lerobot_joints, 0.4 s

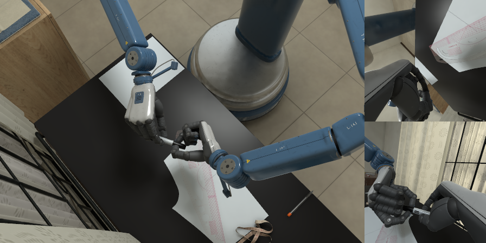R joints 59 21 -84 95 11 -24 81, 731 234 182, 12 64 -76, 77 42 47, 0, tips 22 52 176, 23 83 178, 9 62 96, -14 57 85, -30 57 77. L joints 89 62 -119 92 -21 50 -24, 711 272 174, 59 -73 -35, 79 42 44, 6, tips 25 -46 154, 27 -83 157, 9 -64 89, -14 -61 79, -31 -59 72. Torso joints 428. Camera 894 559 1394, -20 -25 -95, -74 67 -2
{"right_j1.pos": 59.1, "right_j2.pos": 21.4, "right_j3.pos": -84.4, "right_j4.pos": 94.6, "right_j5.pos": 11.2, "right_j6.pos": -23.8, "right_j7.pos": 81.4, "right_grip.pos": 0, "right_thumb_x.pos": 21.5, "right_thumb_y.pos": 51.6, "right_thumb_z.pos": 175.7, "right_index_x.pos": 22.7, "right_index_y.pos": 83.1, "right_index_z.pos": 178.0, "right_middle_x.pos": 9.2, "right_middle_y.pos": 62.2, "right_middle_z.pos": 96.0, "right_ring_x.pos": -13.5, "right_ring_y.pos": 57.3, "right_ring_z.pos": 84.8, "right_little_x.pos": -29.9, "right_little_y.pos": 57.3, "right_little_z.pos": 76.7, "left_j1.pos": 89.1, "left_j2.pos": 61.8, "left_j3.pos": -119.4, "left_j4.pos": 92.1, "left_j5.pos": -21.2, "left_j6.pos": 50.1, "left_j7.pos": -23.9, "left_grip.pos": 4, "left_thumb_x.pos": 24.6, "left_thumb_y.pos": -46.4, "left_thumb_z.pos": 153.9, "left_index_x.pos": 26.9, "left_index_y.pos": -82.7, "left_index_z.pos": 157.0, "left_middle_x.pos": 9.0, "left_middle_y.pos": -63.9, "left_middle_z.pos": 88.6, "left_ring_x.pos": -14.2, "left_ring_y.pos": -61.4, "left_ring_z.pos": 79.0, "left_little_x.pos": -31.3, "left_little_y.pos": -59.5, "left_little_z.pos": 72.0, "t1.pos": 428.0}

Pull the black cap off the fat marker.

{"right_j1.pos": 59.3, "right_j2.pos": 21.4, "right_j3.pos": -84.5, "right_j4.pos": 94.7, "right_j5.pos": 11.4, "right_j6.pos": -23.8, "right_j7.pos": 81.4, "right_grip.pos": 0, "right_thumb_x.pos": 27.5, "right_thumb_y.pos": 99.2, "right_thumb_z.pos": 151.2, "right_index_x.pos": 32.5, "right_index_y.pos": 33.3, "right_index_z.pos": 150.4, "right_middle_x.pos": 9.3, "right_middle_y.pos": 62.3, "right_middle_z.pos": 90.6, "right_ring_x.pos": -14.3, "right_ring_y.pos": 59.0, "right_ring_z.pos": 80.6, "right_little_x.pos": -30.3, "right_little_y.pos": 58.9, "right_little_z.pos": 72.8, "left_j1.pos": 89.0, "left_j2.pos": 62.5, "left_j3.pos": -119.3, "left_j4.pos": 92.1, "left_j5.pos": -21.5, "left_j6.pos": 50.5, "left_j7.pos": -24.2, "left_grip.pos": 0, "left_thumb_x.pos": 27.8, "left_thumb_y.pos": -71.7, "left_thumb_z.pos": 140.9, "left_index_x.pos": 30.2, "left_index_y.pos": -59.1, "left_index_z.pos": 142.6, "left_middle_x.pos": 9.0, "left_middle_y.pos": -64.4, "left_middle_z.pos": 87.9, "left_ring_x.pos": -14.4, "left_ring_y.pos": -61.4, "left_ring_z.pos": 78.5, "left_little_x.pos": -30.9, "left_little_y.pos": -59.5, "left_little_z.pos": 71.6, "t1.pos": 428.0}
